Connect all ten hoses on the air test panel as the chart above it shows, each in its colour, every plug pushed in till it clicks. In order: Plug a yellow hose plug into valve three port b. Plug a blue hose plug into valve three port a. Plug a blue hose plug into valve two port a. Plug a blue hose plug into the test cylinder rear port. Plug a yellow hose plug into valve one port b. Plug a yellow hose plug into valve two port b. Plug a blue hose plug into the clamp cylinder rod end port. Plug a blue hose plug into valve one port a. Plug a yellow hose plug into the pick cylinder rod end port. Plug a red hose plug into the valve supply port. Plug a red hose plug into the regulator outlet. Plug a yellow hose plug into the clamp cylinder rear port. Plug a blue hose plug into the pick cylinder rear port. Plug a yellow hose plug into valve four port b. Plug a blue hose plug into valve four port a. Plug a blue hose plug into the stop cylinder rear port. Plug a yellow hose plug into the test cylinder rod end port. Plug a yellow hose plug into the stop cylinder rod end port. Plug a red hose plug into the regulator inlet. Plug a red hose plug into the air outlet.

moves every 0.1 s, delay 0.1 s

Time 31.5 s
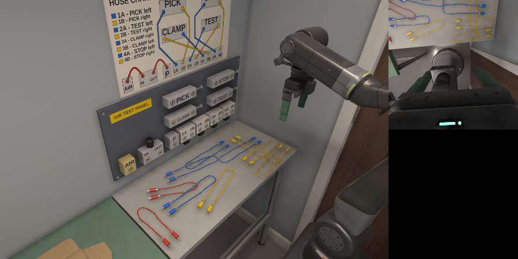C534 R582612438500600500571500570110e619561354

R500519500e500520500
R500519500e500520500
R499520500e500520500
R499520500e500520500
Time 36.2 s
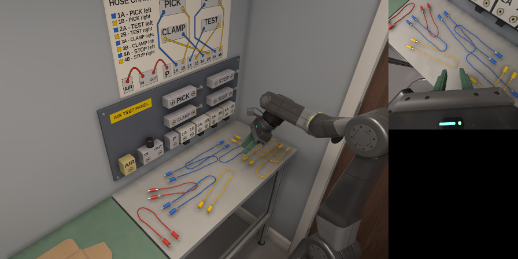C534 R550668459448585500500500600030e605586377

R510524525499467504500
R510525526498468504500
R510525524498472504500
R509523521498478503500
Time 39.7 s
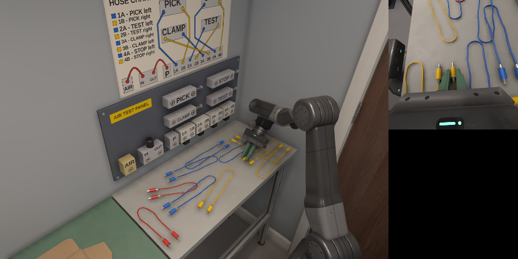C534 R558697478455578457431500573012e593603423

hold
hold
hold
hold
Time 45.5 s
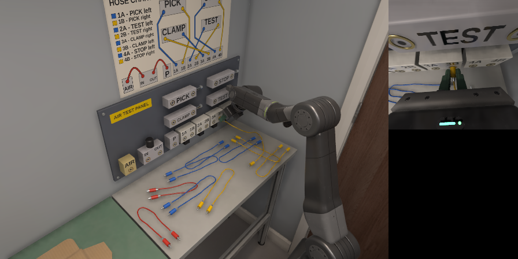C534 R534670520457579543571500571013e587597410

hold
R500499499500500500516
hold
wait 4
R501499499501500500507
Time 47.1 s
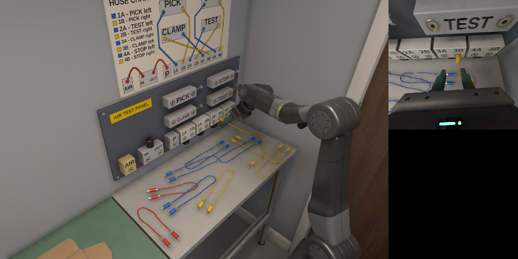C534 R539663507453578541566500575036e594591398

R463508455501487501500
R459511458501485502500
R457512460501485503500
R457512461501485503500
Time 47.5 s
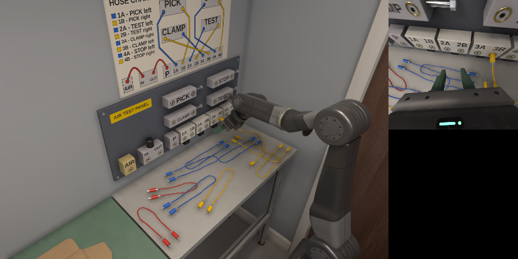C534 R523666488444576533550499586036e594589390

R457513461501484502500
R457514462500484502500
R457514462500485503500
R456514463500486503500
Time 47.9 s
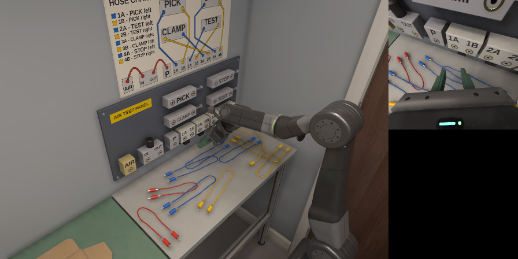C534 R507671474436574522532499595036e590590389

R456516464500487503500
R457518466500488502500
R463520473500490502500
R471521483500492502500
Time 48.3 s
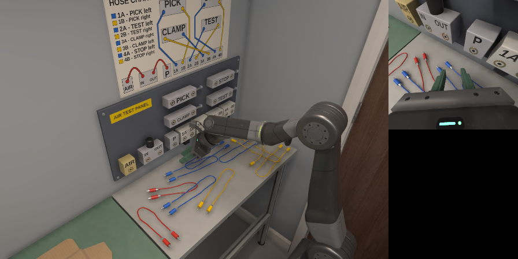C534 R485679456430571507510499600036e581592391

R481519493500495501500
R490515500
R497508502
R500502501
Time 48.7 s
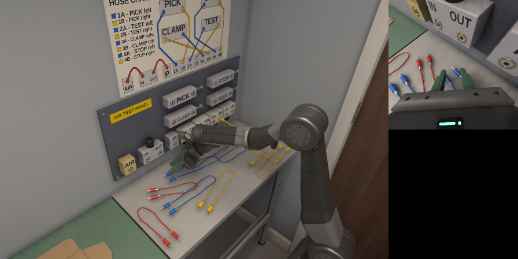C534 R475688452429571502502499600036e573596394

hold
hold
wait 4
R499499501500501500494
R497501503500502500500
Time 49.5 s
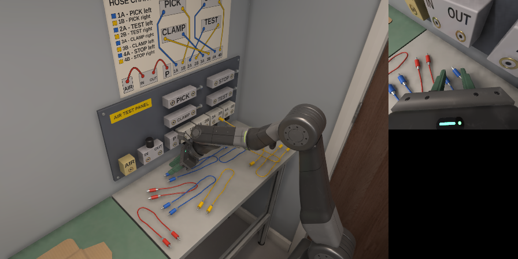C534 R475689452429570502502500600036e572596395

R495506505500505500500
R495510506500507501500
R497514504500506500500
R499516502
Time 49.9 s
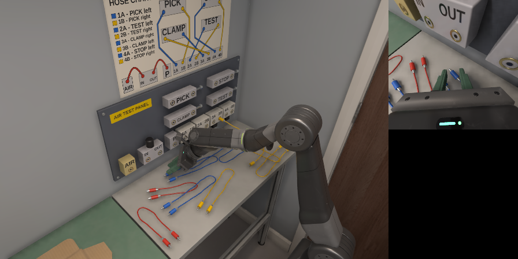C534 R473691454429571505507500600030e570597396

R500512501
R500507500
R501503499
hold
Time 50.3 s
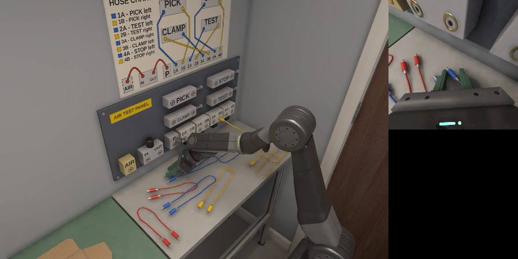C534 R472697455430571508511500599030e567599397

hold
R500500500500500500470
hold
hold
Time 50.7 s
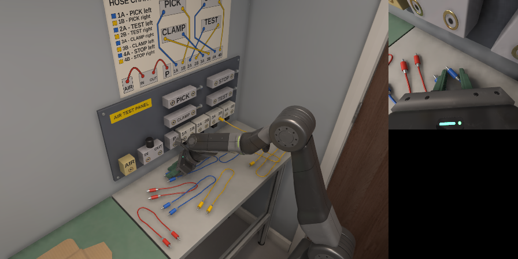C534 R472697455430571508511500599030e567599398

hold
hold
hold
hold
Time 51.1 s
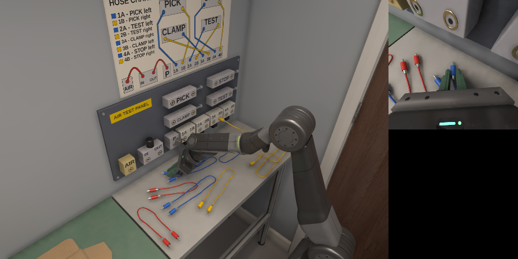C534 R472697455430571508511500599013e567599398

hold
hold
R501493499
R501485500
R505474502500502501500
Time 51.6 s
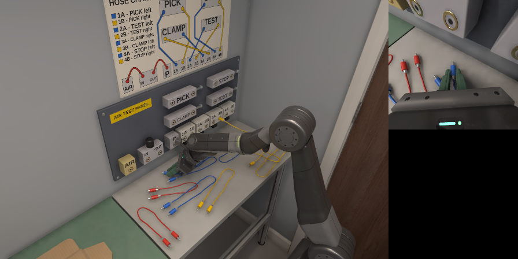C534 R472696455430571508511500599013e568599397

R511467506500505501500
R525467514500507500500
R539472522500510500500
R548478527500512500500
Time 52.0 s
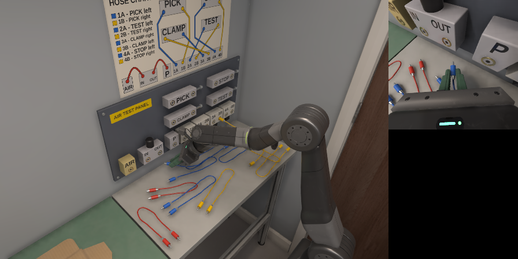C534 R476685457430570511516500599013e575595393

R551482529500513500500
R552486530500514500500
R553488530501515500500
R553489530501516499500
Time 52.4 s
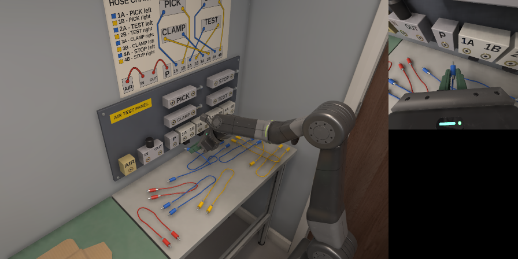C534 R500676471433570525536501593013e587590389

R552489531500515499500
R551490533500515500500
R549491535500514500500
R541492538500512499500
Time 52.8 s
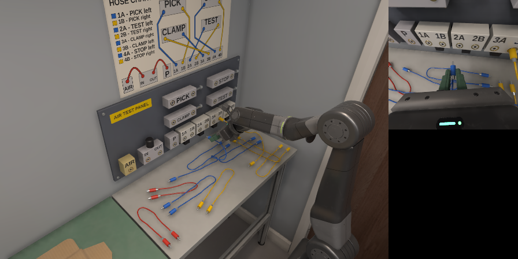C534 R523671485441570540556501583013e595588387

R530494539500510499500
R510499536501508500500
R494502531501506500500
R487503522
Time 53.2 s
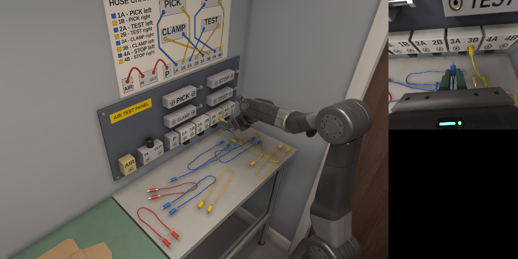C534 R535669501448570548568501573013e595590392

R488502513
R493501505500501500500
hold
hold
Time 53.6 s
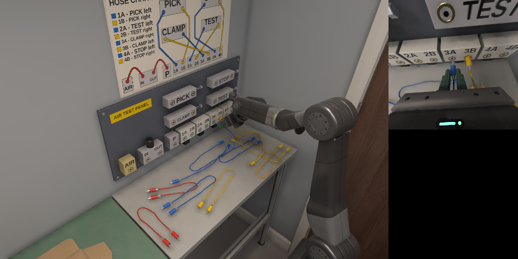C534 R531670508450571550571500571013e591592399

R501499499
hold
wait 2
R499499500
R498499501500500499500
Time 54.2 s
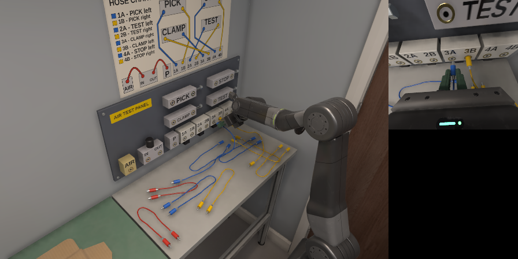C534 R531670508450571550571500571013e591592399

R497499502
R497499502
R496499502
R496499503
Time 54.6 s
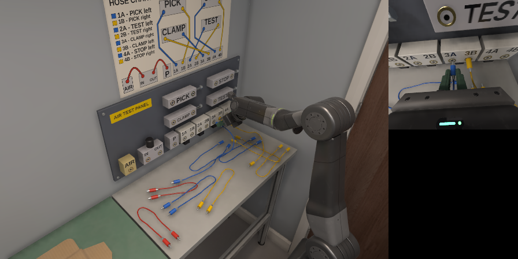C534 R530670509451571550571500571013e590593400

R496499503
R497499504
R496499504
R496499505
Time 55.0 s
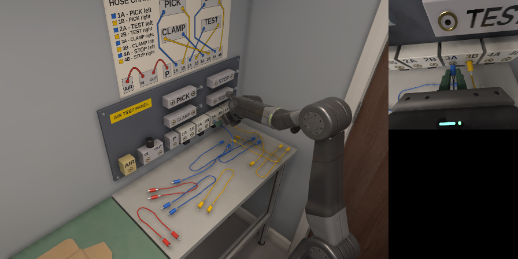C534 R528670510450571549571500571013e589593401

R495499505
R494499506
R494499507
R494499507
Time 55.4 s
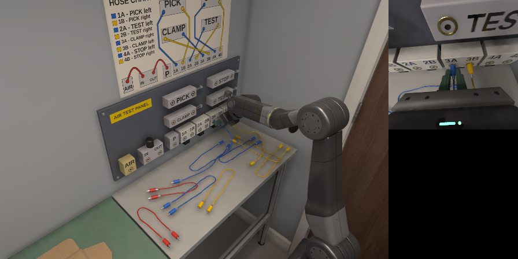C534 R527670512451572549571500571013e588594402

R500499500501500501500
hold
hold
hold
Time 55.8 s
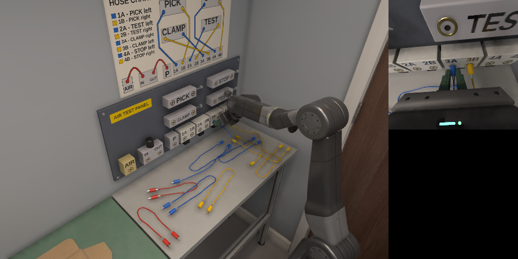C534 R527670512451572549571500571013e588594402

hold
hold
R500499499500500500500
hold
hold
hold
R500499499500500500516
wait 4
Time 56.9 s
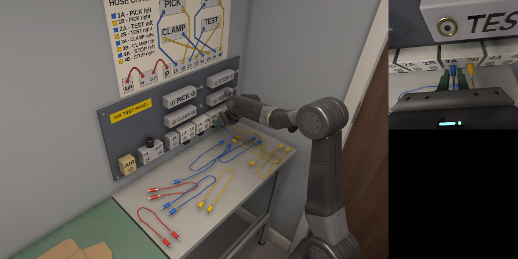C534 R527670512451572549571500571028e588594402

hold
R502498498501500500507
R506495495
R510490491501502501500
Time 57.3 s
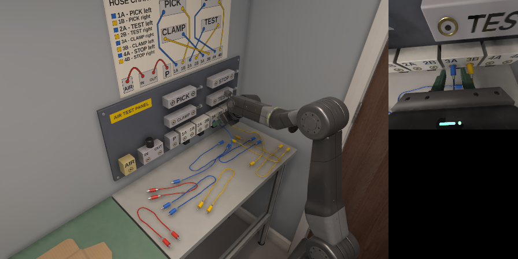C534 R527670511451572549571500571036e588594402

R513486487501505501500
R516486483500509500500
R517487482500514500500
R517491484500517500500
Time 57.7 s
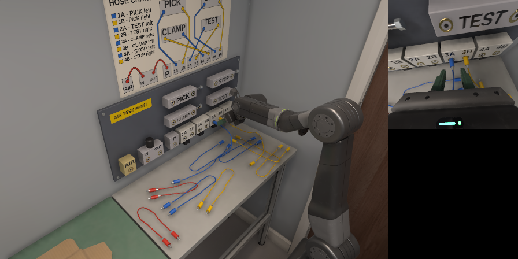C534 R532665507454571553576500565036e592591395

R515500488500518500500
R511509492500517500500
R506514497501516500500
R503517501501517500500
